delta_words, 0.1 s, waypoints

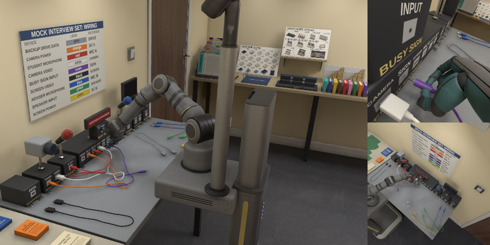R -341 775 1621, -44 89 15, 33 0 94, 2, tips 15 28 90, 15 47 92, 6 38 52. Base. Camera 806, 1 36 93, 100 -4 0

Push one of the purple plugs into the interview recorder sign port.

R left 5 down 2 away 4 tipright 1 close 2t501508497i501492496m500500501 B500500500
